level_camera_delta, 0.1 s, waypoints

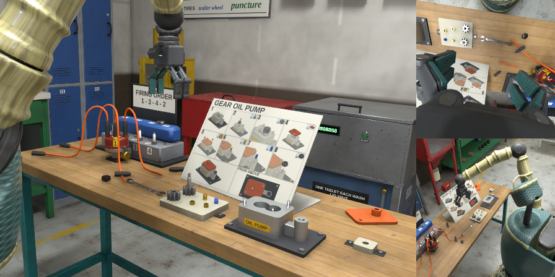R -114 153 1180, 0 100 0, -67 0 74, 112. Camera 447, 1 23 97, 100 -3 0

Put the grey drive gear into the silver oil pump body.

R500502498500500500460
